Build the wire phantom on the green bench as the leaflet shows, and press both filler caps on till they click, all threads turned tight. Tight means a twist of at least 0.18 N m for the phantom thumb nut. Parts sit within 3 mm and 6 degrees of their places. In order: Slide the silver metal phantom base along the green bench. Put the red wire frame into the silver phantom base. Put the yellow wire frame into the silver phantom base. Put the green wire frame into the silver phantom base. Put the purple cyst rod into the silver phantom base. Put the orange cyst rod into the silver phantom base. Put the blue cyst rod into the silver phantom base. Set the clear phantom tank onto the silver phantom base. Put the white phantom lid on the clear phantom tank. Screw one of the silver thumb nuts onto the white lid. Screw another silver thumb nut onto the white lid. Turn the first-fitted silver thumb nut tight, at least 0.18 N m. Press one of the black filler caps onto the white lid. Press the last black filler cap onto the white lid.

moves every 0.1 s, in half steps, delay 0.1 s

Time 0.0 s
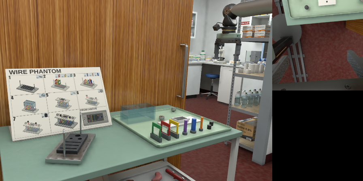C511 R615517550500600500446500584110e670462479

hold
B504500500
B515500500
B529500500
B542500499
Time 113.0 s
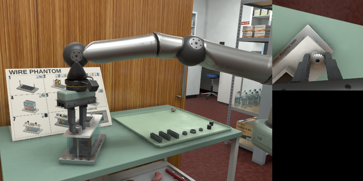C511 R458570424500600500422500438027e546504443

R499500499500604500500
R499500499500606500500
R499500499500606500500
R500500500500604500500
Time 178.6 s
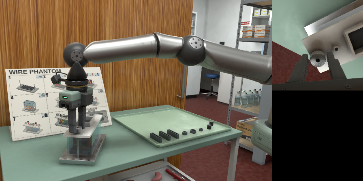C511 R458570424500600500535500594035e546505443

hold
R500498500500502500465
R500500500
hold
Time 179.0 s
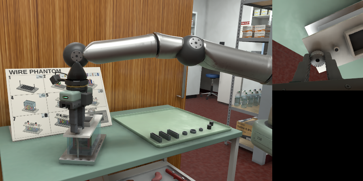C511 R458570424500600500534500594026e546505443

hold
R500500500500504500500
R500500500500522500500e500502506
R500500500500548500500
R500500500500574500500
R499500499500588500500
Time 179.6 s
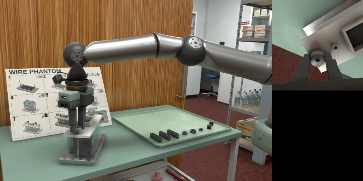C511 R458570424500600500550500587027e546505444

R499500499500580500500
R500500497500560500500
R500500497500532500500
hold
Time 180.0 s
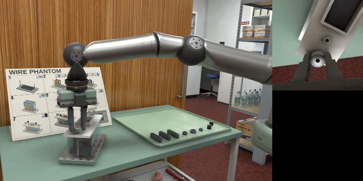C511 R458570424500600500589500545026e546505443

hold
R499500499500524500500
R499500499500550500500
R499500499500574500500
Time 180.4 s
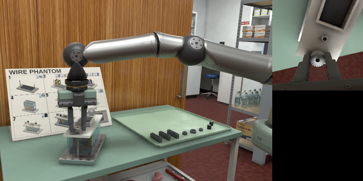C511 R458570424500600500594500535027e546505442

R500500500501588501500
R499500501501578501500
R500500500500558500500
R500500500499532501500
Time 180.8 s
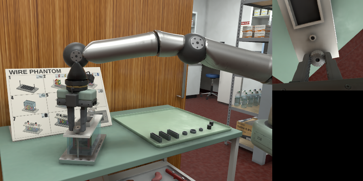C511 R458570424500600500597500477026e546504441

hold
R500500500
hold
R500500500501506499500
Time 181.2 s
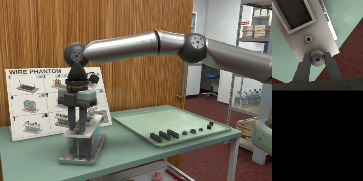C511 R458570424500600500593500464026e546503441

R500500500501528499500
R500500500500548500500e498502504
R500500500499534501500
R500500500500512500500
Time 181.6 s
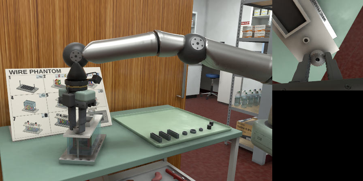C511 R458570424500600500583500445027e546503441

R500500500
R500500500500502500500
hold
R500500500500498500510
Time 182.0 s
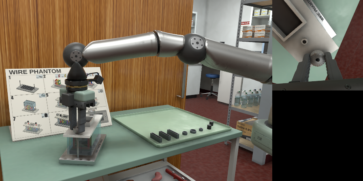C511 R458570424500600500582500443027e546504441

R500500500500478500508
R500500500500452500500
R500500500500428500500
R500500500500410500500
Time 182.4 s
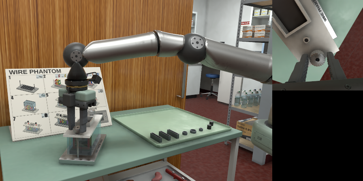C511 R458570424500600500591500459035e546504441

R500500500500402500500
R500500503500402500500
R500500500500402500500
R500500500500404500500
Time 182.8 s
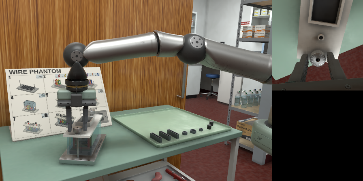C511 R458570424500600500595500530035e546504443

R500500500500420500500
R500500500500440500500
R500500500500468500500
R500502500
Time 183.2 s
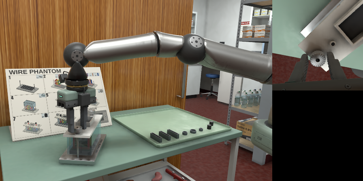C511 R458570424500600500561500579035e546504443

hold
R500500500500500500465
hold
hold
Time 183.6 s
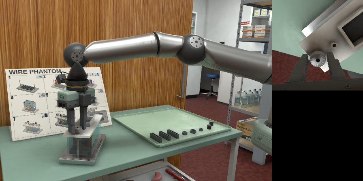C511 R458570424500600500557500582028e546504443

hold
R500500500500506500500
R500500500500530500500
R500500500500556500500e499504501
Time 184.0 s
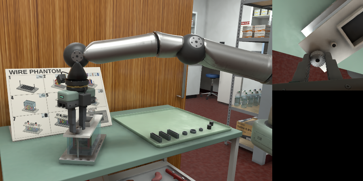C511 R458570424500600500559500581027e546504443

R500500500500568500500
R500500500500564500500
R499500499500538500500
R499500499500514500500
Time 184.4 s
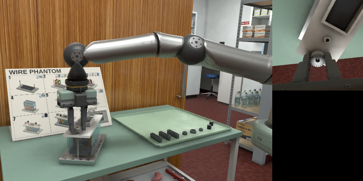C511 R458570424500600500588500547026e546504443

hold
hold
R499500499500500500512
hold
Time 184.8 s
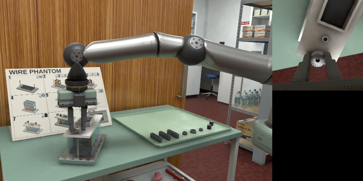C511 R458570424500600500591500542026e546505443

hold
hold
R501496501
R501482501
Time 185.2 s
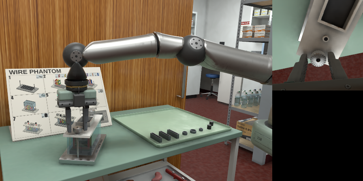C511 R458570424500600500591500542038e546505442

R504464502
R520454514
R542454532500502500497
R565466549
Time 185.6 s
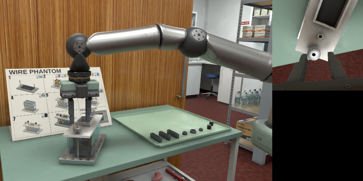C511 R462561427500600501591500541035e550492448

R582486558e559398581
R589500563
R587508564499502499500
R586512560
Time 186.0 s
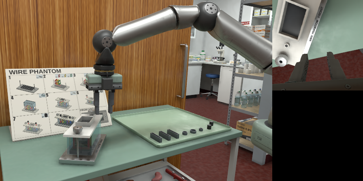C511 R479560439499600500591500541035e560476461

R586514563
R586516563e559452541
R584516561500502500500e559458539
R584514561e558462532
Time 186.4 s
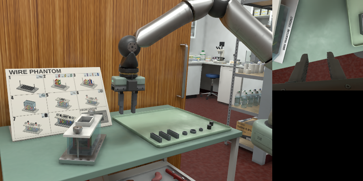C511 R498563453499600500592501540035e574463471

R586514560499502499500
R586516563
R586516563
R584514561501502499500
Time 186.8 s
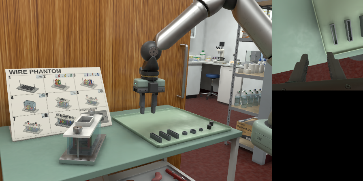C511 R519567469499600500592501539035e590452478

R584514561e554478519
R586516563
R586516563499502499500
R584514561
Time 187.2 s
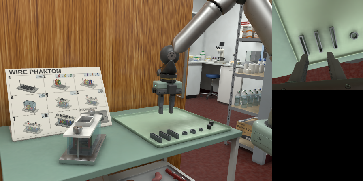C511 R536570481500600500593500538035e600449481

R586514563
R586516563e549488515
R584516561500502500500e547492520
R584516561e544494517
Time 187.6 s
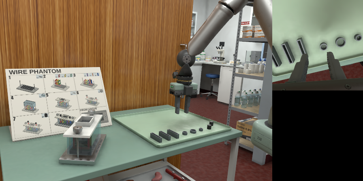C511 R557574497499600500593501536035e613445485

R584516561501502499500e545496514
R586516563e544498517
R586516563
R584518561500502500500
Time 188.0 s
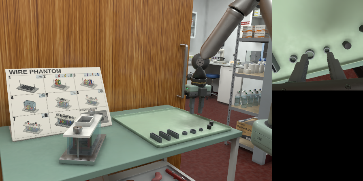C511 R574577510500600500593500536035e621445488

R583522560
R578530557
R568534549
R545532532
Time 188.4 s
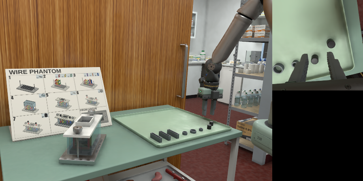C511 R593584524499600500594501535035e631447496

R523526517501502499500e506516524
R508514506e502510514
R501504501e498504504
Re497500500
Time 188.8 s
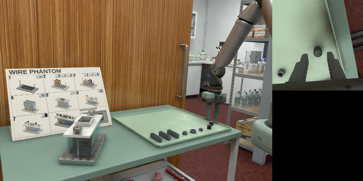C511 R597587526500600500594500534035e632450499

hold
R500502500
R500516500
R499528501
R499532501
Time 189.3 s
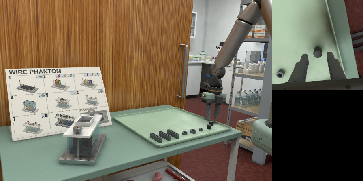C511 R597590526500600500594500534035e630451501

R500528500
R500516500
hold
hold
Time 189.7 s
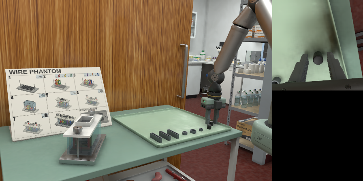C511 R596595526500600500594500534035e627454504

R500500500500500500465
hold
hold
hold
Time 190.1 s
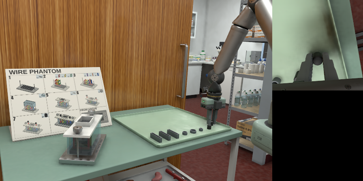C511 R596595526500600500594500534018e627454504

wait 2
R496484496
R486468491
R465462475
R440460460
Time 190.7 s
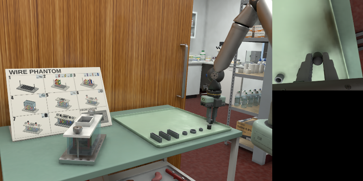C511 R594590524500600500594500534018e627450499

R423464450
R419470446
R417474446499502501500e466492474
R415476444e466498480
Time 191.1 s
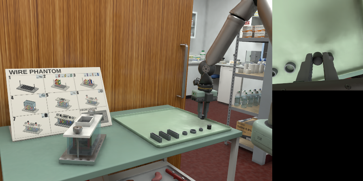C511 R577582513500600500594500534018e619447491

R415478444500502500500e460500479
R415480444
R415480444
R415480444499502501500
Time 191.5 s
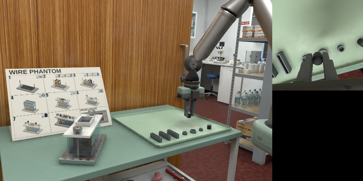C511 R561578502500600501595500533018e612447488

R415480444
R415480444e458512486
R415480444500502500500e458514489
R415478444e455516486
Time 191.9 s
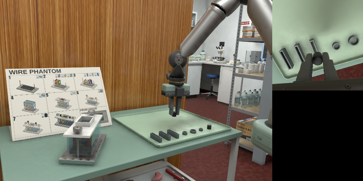C511 R542574489500600500595500532018e603448483

R415480444e454516485
R415480444e451520485
R415480444e450522483
R415480444500502500500e450524480
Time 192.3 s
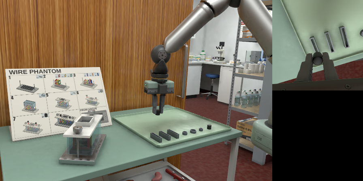C511 R523569477500600500595500531018e592452480

R415480444e449528479
R415480444e449530479
R415480444e447534477
R415480444501502501500e446538473
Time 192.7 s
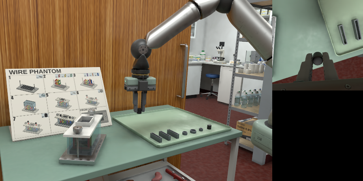C511 R504564464501600500595499530018e580459475

R415480444
R415480444499502501500
R415480444
R415482444
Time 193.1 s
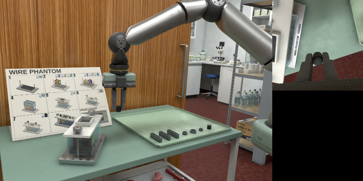C511 R485559451501600500596500529018e568468468

R414486443501502501500
R415492444
R426504451
R443514463
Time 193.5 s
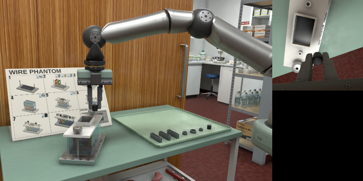C511 R464556437501600500596499527018e551490452

R467522481
R486526494
R497516500
R500506500
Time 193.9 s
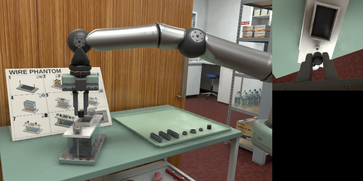C511 R458561433500600500596500527018e547499447

hold
hold
R500510500
R500522500
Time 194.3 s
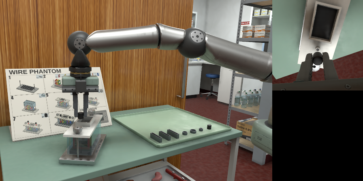C511 R458561433500600500596500527018e548499447

R499526501
R499526501
R500520500
R500514500
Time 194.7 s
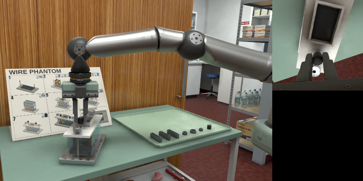C511 R458567433500600500596500527018e547501447

R500510500
R501510501
R501510501
R500512500
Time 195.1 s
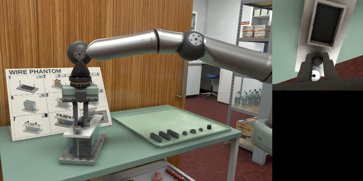C511 R458569434500600500596500527018e547501448

R499512499
R499510499
R500512500
R500514500
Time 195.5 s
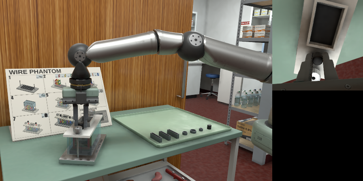C511 R458571434500600500596500527018e547502448

R500514500
hold
R500508500
R500504500
R500498500
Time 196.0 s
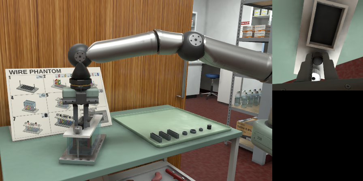C511 R458571434500600500596500527018e547501448

R500496500
R500494500
hold
hold
R500494500500500500511
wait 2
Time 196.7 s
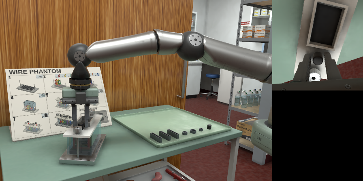C511 R458570434500600500596500527029e547501448

hold
R500494500
R500478500
R511468506e510472518
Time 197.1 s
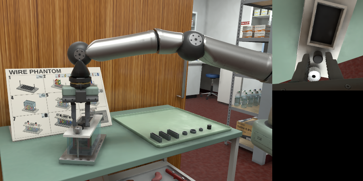C511 R458569434500600500596500527029e547501448

R532468517
R555474534500500500506
R574488544
R585498550
